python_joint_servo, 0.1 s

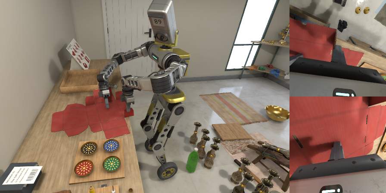R joints 68 22 -85 81 -92 60 -132, 467 20 16, -3 48 -88, -8 88 48, 0. L joints 100 48 -116 123 -95 71 -103, 351 173 72, 0 1 -100, -4 100 1, 0. Torso joints 444. Base. Camera 556 1011 706, -30 -80 -53, -94 33 3
right.servo_j([1.181, 0.381, -1.492, 1.408, -1.600, 1.049, -2.296])
right.gripper.move(0.000)
left.servo_j([1.751, 0.829, -2.029, 2.154, -1.650, 1.238, -1.793])
left.gripper.move(0.000)
torso.move(0.444)
base.move(0.000, 0.000, 0.000)

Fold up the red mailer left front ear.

right.servo_j([1.172, 0.370, -1.501, 1.393, -1.607, 1.045, -2.295])
left.servo_j([1.704, 0.679, -2.030, 2.094, -1.670, 1.192, -1.692])
torso.move(0.442)
